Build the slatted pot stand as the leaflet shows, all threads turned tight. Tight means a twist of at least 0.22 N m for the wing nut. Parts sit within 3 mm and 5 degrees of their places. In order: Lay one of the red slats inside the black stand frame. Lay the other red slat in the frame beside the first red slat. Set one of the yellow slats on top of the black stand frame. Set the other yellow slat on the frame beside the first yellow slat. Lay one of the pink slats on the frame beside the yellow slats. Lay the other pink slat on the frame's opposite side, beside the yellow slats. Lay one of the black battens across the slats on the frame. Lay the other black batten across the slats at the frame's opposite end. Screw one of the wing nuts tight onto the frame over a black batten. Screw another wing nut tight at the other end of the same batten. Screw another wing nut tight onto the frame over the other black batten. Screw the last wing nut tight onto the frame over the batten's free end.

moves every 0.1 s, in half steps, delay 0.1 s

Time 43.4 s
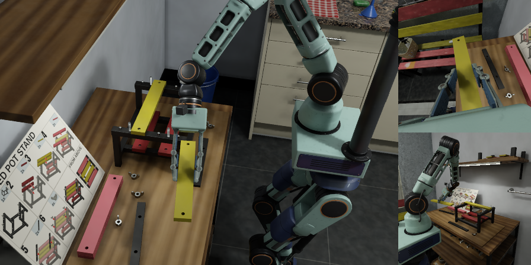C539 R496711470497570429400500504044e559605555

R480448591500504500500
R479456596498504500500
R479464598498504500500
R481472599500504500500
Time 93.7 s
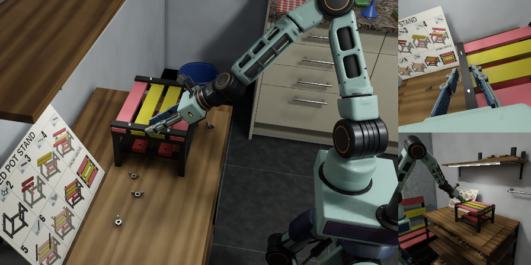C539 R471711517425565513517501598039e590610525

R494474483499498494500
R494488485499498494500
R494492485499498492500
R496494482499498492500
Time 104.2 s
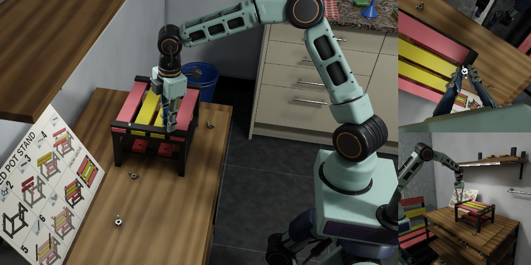C539 R482710515500600499540499408017e566612512

R500496500500574498500e491488463
R498496500500542500500
hold
hold
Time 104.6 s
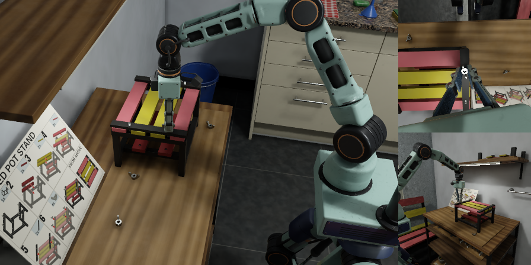C539 R482710515501600499506499400017e565611507

R500500500500500500500
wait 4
R500500500500500500529
hold
hold
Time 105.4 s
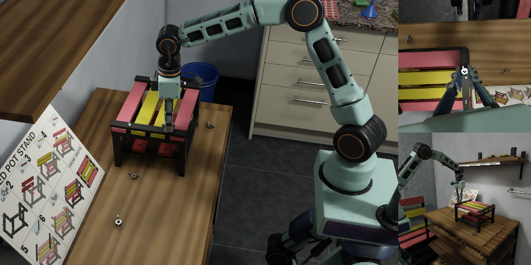C539 R482710515501600499505499400024e565611507

hold
hold
hold
R500500500500478500500
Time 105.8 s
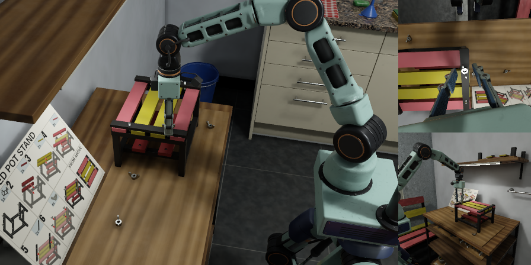C539 R482710515501600499505499400046e565611508

R500498500500434500500
R498498500500402500500
R500500502500392500500e508520543
R500502500500390500500e513532565
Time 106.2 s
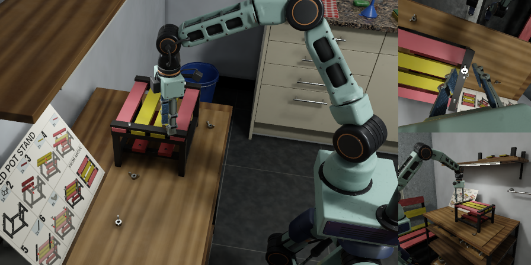C539 R482710515501600499556499417046e566613513

R500500502500390502500
R498500502500392500500
R498500498500390500500e501526536
R498502500500390500500
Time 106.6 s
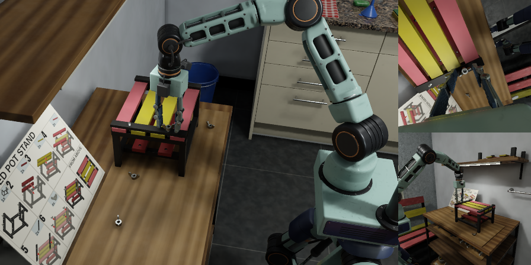C539 R482710515500600500599499486046e567619523

R500502502498390500500
R500500498500388500500
R500500500500390500500
R500500498500390500500e500532530
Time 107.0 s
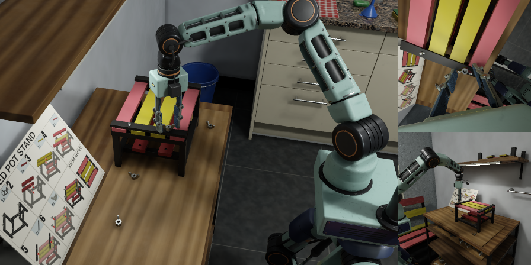C539 R482710515500600499570500572046e567625530

R500502500500390500500
R500502500500390500500
R500500498500388500500e498520516
R500500500500390500500
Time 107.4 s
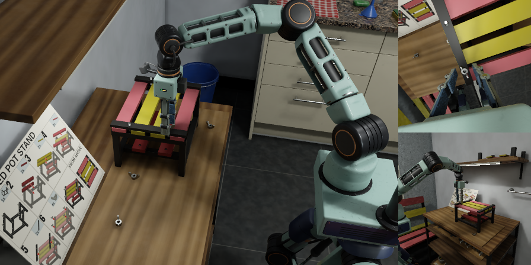C539 R482710515500600499504501600046e567631535

R500500500500390500500
R500502498498390500500
R500502498498388500500
R500500500500388500500
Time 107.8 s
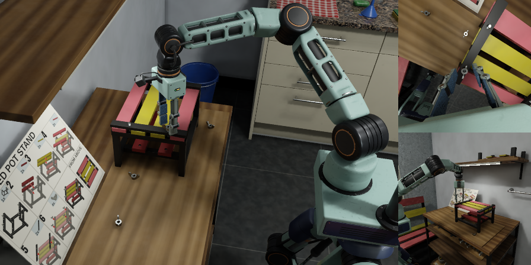C539 R482710515500600499428501570046e567637539

R500500500500392500500
R502500500500390500500e494534517
R502500500500390500500
R500502500500392500500
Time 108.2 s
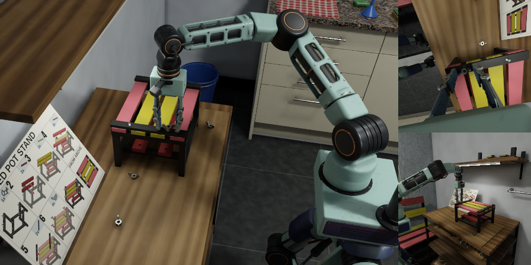C539 R482710515500600499400500493046e566643542

R500502500500390500500
R500500500500390500500
R500500500500388500500e493530511
R502500500500390500500
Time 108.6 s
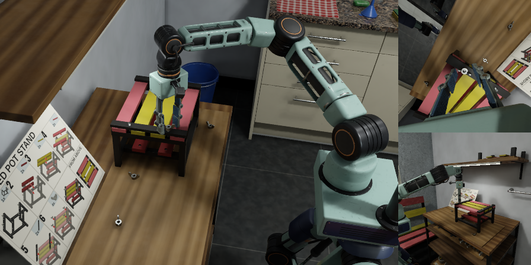C539 R482709515500600499439499421046e565649545

R500502500500392500500
R500500500500412500500
R500500498500454500500
hold
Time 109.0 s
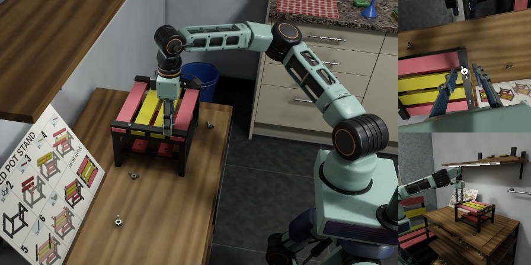C539 R482710515500600499504499400046e564652546

R500500500
hold
R500500500500502500462
hold
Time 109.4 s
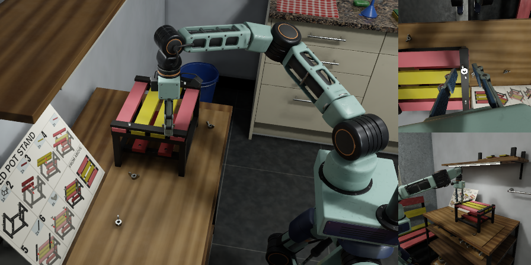C539 R482710515500600499506499400046e564652546

R500500500500500500500
hold
hold
hold
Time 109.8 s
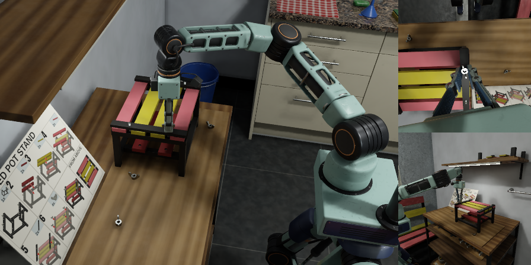C539 R482710515500600499506499400017e564652546

hold
hold
R500500498500522500500
R500500498500568500500e502492498
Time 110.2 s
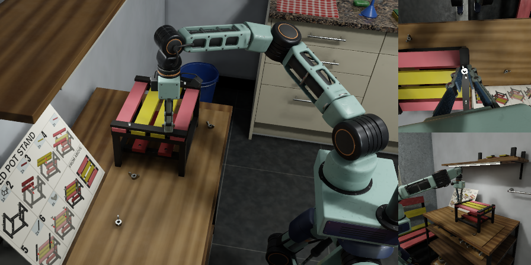C539 R482710515500600499499499400017e564652545

R500500498500602500500
R500500498500614500500
R500500498500616500500
R500500498500616500500e503476490
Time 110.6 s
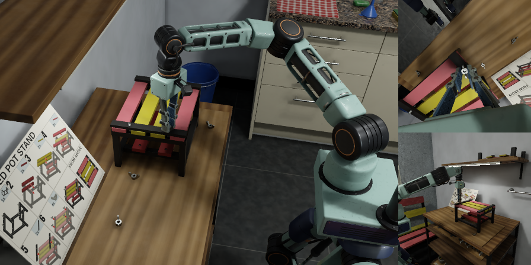C539 R482710515500600499419500441017e565647544

R500500498500614500500
R498500498500616500500
R498498498500616498500
R498498498500616500500e502474486
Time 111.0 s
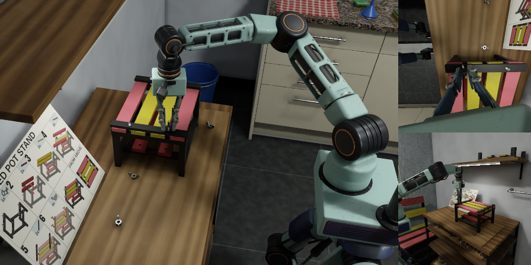C539 R482710515500600499401500513017e566641541

R498498498500616500500
R498498500500614500500
R498498500500614500500
R498498500500616500500
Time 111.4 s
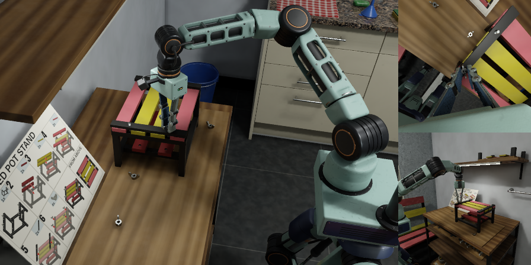C539 R482710515500600499447501584017e567634537

R498498500502618500500
R498498500502614500500e499472478
R498498500500614500500
R498498502500614500500
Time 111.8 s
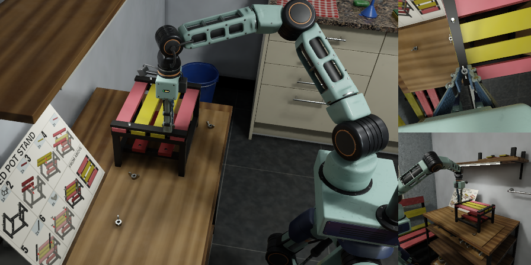C539 R482710515500600499542501591017e568628533

R498498502502616500500
R498498502502616500500
R498498502500616500500
R498498502500616500500
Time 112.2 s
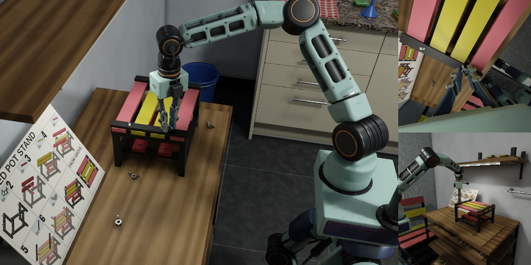C539 R482710515500600499593500536017e567621526

R500496502502616500500e498478470
R500496502502618500500
R500496502500618498500
R500496502500616498500
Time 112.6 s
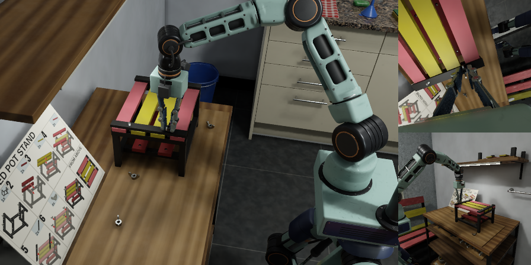C539 R482710515500600499587499451017e567616519

R500496500502614498500
R500496500502616500500
R500496500500596500500
R500496500500548500500
